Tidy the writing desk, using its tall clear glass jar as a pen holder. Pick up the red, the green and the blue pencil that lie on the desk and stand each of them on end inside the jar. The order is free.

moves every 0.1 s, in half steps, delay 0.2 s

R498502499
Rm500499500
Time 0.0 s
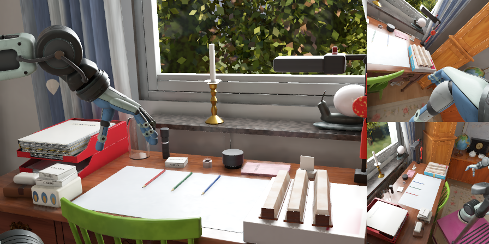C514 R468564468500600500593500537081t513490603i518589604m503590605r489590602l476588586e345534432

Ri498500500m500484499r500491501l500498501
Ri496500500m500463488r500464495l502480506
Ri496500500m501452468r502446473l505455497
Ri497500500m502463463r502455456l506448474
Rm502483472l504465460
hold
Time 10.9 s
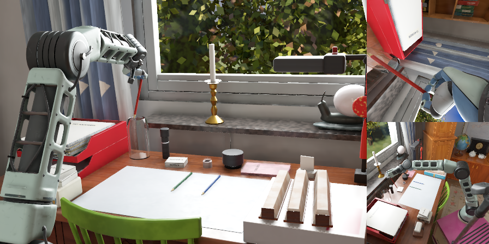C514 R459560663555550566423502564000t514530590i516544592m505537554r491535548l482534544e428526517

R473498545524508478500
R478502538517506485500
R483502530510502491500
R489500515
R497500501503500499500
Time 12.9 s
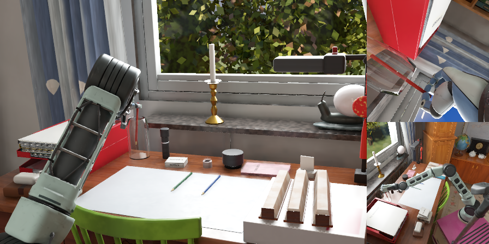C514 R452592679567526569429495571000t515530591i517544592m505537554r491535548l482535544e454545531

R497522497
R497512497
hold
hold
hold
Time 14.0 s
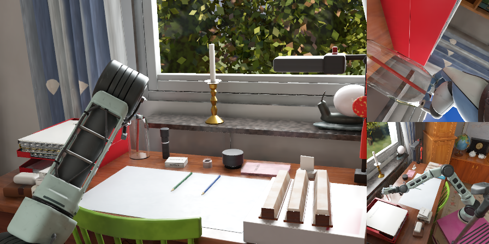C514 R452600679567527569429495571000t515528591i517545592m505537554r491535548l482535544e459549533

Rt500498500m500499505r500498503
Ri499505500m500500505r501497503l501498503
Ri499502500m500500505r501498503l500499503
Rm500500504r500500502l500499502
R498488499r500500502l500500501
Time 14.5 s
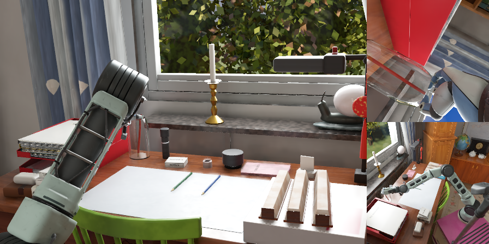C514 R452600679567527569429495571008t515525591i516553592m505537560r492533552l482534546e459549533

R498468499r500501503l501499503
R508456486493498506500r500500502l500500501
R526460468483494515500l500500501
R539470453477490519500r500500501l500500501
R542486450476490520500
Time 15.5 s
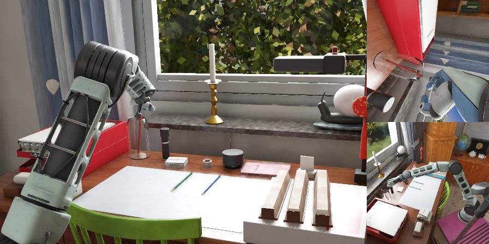C514 R464591664550559564423496564008t515525591i515554592m505536562r492533556l482533550e452535520

R545512449471490518500
R544522451471490518500
R544530451471490518500
R542534452471490518500
R544540451470490516500
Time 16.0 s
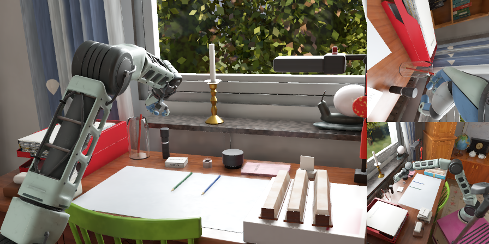C514 R476594650531581549418498557008t515525591i515554592m505536562r492533556l482533550e452534518

R544546451470490516500
R543548453472490516500
R544554451470490516500
R544560451468490515500
R544562451470490514500
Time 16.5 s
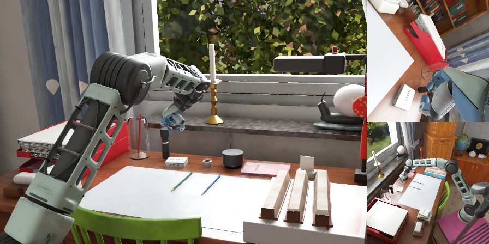C514 R489609635512597523412499548008t515525591i515554592m505536562r492533556l482533550e463543522

R544568451470490514500
R537564457474492511500
R526554470485494505500
R511534483
R503514493500500500500e498502504
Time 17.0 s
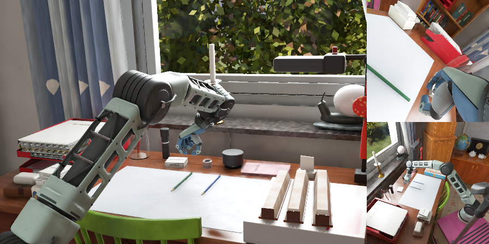C514 R499626623500600500409500541008t515525591i515554592m505536562r492533556l482533550e473555527

hold
R498500499
R498500499500500500500
R496518494t499497500i499503500
R491552485
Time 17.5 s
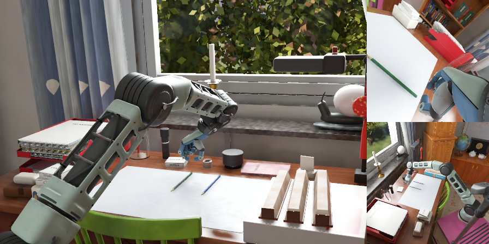C514 R500627622500600500409500541008t515525591i515554592m505536562r492533556l482533550e473555528

R490562483
R493542491t500499500
R496526498
R498516499
R498510499
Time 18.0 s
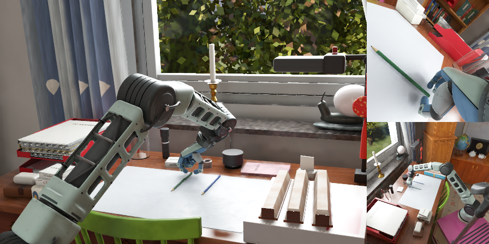C514 R498638619500600500409500541012t514522591i514557592m505536562r492533556l482533550e474556527

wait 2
Rt500504500i500496500
Rt500505500i500495500
hold
Ri500495501
Ri500496501
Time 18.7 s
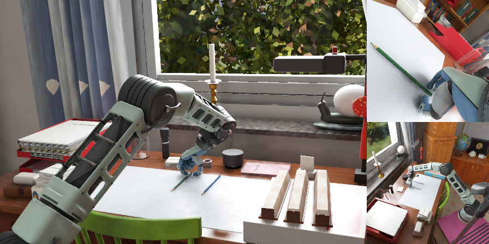C514 R498640620500600500409500541006t514526591i515553591m506536562r492533556l482533550e475557528

Rt500501500i500495501
Rt500502500i500495500
Rt500503500i500495500
Rt500504500i500495500
Rt500500499i500499499
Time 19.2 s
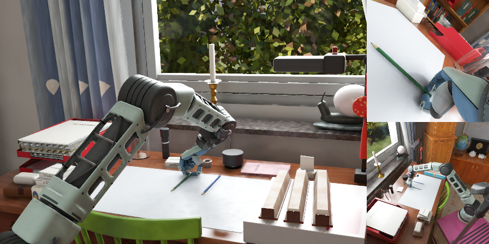C514 R498640620500600500409500541000t514528591i516546592m506536562r492533556l482533550e475557528

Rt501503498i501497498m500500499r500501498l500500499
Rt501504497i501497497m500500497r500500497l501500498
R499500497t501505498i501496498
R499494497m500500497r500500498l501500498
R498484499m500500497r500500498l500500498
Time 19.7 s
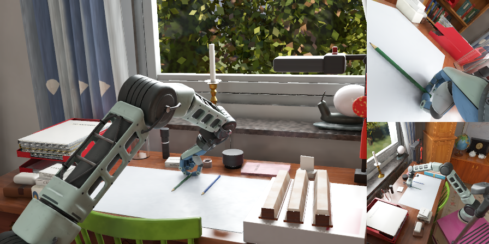C514 R498640619500600500409500541000t515529590i516545591m506537560r492533553l482533548e475557528

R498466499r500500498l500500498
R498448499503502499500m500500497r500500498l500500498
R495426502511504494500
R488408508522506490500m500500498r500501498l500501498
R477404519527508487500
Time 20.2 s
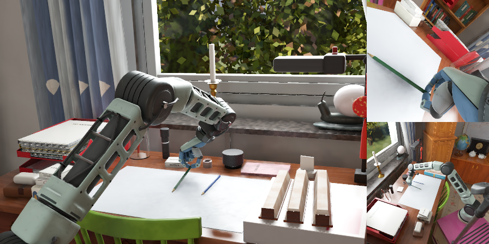C514 R498631620501600502409500542000t515530590i516545591m506537556r492533551l482533546e474554526

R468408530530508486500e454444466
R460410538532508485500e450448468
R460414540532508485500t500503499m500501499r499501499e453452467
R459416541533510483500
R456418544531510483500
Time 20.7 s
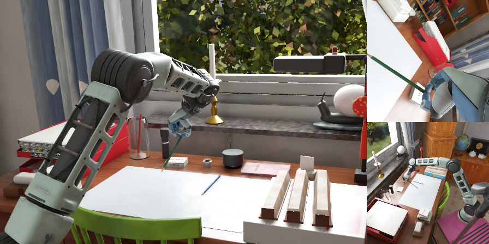C514 R491605628515595527412500548000t515530590i516545591m506537555r492534549l482534544e463539516

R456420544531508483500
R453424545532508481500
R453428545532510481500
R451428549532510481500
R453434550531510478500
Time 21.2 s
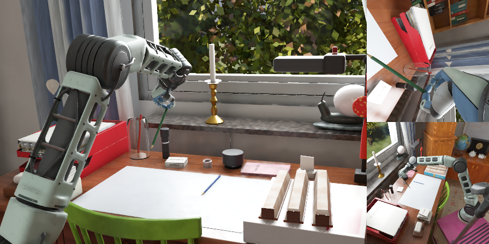C514 R480583641534579551417499556000t515530590i516545591m506538554r491535549l482534544e451530510

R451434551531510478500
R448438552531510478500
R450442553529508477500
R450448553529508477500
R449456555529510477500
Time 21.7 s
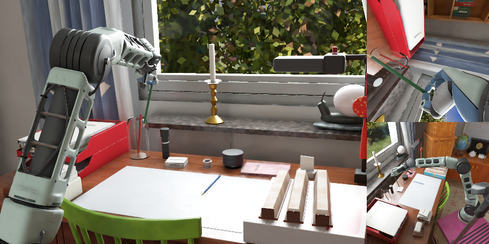C514 R466562658554551567423499563000t515530590i516545591m506538554r491535549l482534544e441526510

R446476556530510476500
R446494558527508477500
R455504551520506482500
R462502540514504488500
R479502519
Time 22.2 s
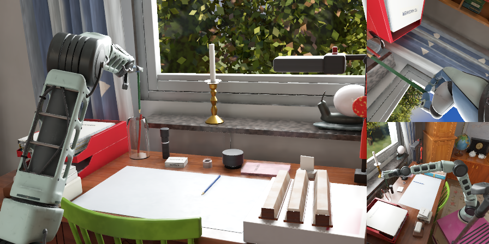C514 R455556672566523571427498569000t515530590i516545591m506538554r491535549l482534544e437528517

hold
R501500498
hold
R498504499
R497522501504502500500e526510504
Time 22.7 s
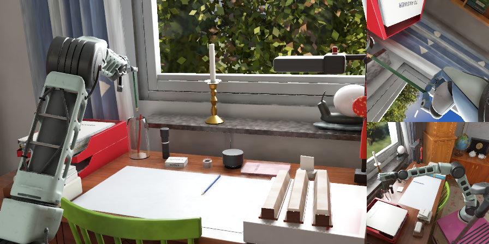C514 R451556677568518571428498569000t515530590i516545591m506538554r491535549l482534544e435531523

R498544506508502501500e545520512
R501566509503500503500e535524519
R498584510494500504500e522524524
R499594508490500504500
R500598504487500505500
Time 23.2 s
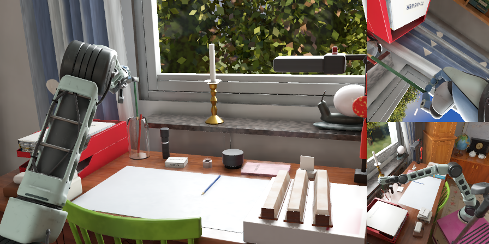C514 R451569679568519571429496570000t515530590i516545591m506538554r491535549l482534544e443536526

R500596500485500505500
R499590497488500504500
R500578496492500503500e515520517
R502556494e517516511
R500534496497500501500e512510507
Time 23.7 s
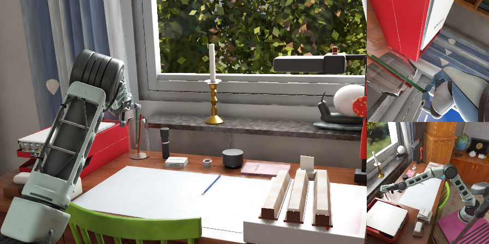C514 R451593679568529568429500570000t515530590i516545591m506538554r491535549l482534544e445541532

R497520497498500499500e507506503
hold
R499504497
hold
hold
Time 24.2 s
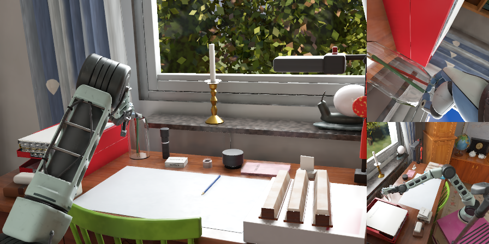C514 R451600679568530567429501570000t514530590i516545591m506538554r491535549l482534544e449544534

Rt501502499
Rt500501500i500499500
Rt500499500i500501500
Rt500498500i500502500
Rt500496500i500504500
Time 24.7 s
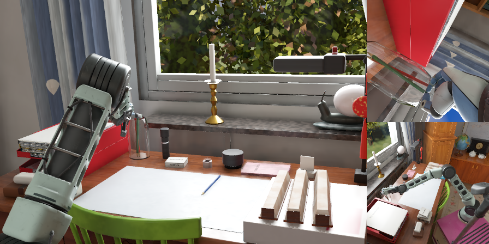C514 R451600679568530567429501570000t514530590i516545592m506538554r491535549l482534544e449544534

Rt500495500i499507500m500500501r500500501l500500501
Rt500497500i499507500m500499504l500500502
Rm500500505r500498503l500499503
R499496497m500500505r500498503
R499478497t501500500m500500504r500498503
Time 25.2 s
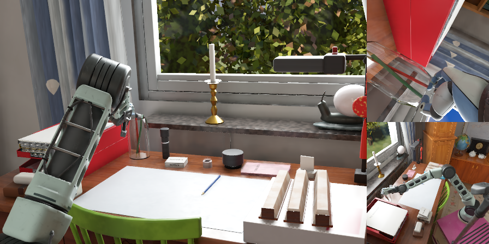C514 R451600679568530567429501570007t514525590i515553592m506537557r491535550l482534546e449544534

R502460494499500502500m500499503r500500502l500500501
R526456474490496509500r500500502l500500501
R550464454482492518500l500500501
R564476440477492523500m500500501r500500502l501500501
R565490438473490523500l501500501
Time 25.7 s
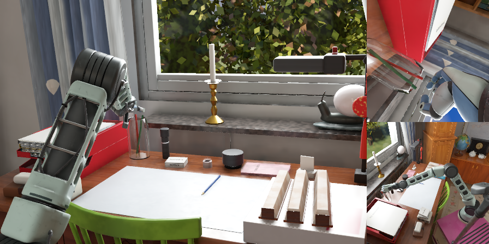C514 R457592674563539567427501568007t515525590i515553592m506536562r491533554l482533548e448538527

R565496438473490523500l501500501
R567496439474490522500r500501501l500500501e510486470
R566498441474490522500l500500501
R563498442472490521500
R566508441472492521500
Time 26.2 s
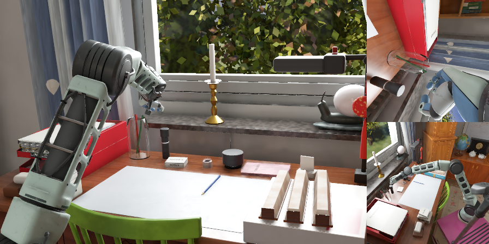C514 R472591659548564560421501562007t515525590i515553592m506536562r492533555l482533549e452534518

R566520441470490520500
R566530441471490518500
R566538441471490518500
R568542441471490518500
R565546443471490518500
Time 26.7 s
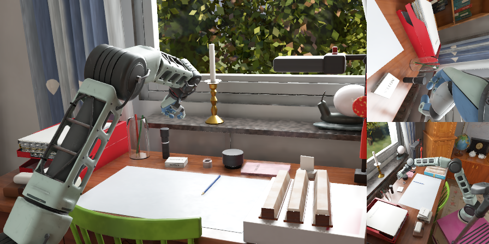C514 R490596642529585543416501554007t515525590i515553592m506536562r492534556l482533550e459537516

R562548444471492518500
R564552444470492516500
R561556447472490514500
R559558447473492513500
R559560447473492513500e539556525
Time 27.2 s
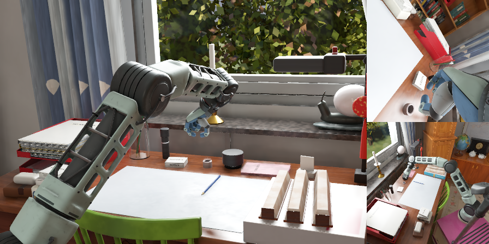C514 R508610626511597520411500546007t515525590i515553592m506536562r492534556l482533550e472548519

R556560450476492512500
R540554462484496506500
R525544476492498503500
R511524489
hold
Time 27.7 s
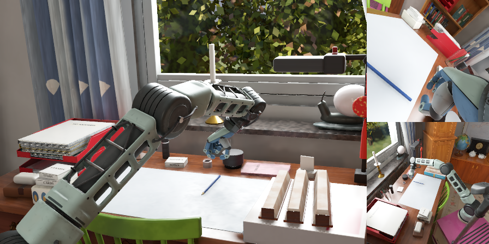C514 R522626613500600500409500541007t515525590i515553592m506536562r492534556l482533550e484563524

hold
hold
hold
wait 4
R492534488t499497500i499503500
R490564478
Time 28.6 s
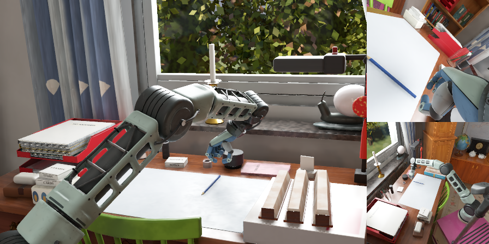C514 R522627613500600500409500540007t515525590i515553592m506536562r492534556l482533550e485564524

R494558484
R496536494t500499500
R497520497
R499512497
hold
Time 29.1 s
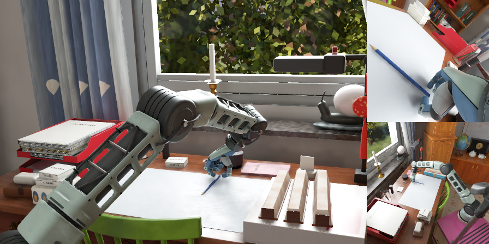C514 R521639610500600500409500540012t514522590i514556592m506536562r492534556l482533550e486564522

hold
R500502500t500504500i500496500
Rt500505500
Ri500496500
Ri500496501
Ri500496501
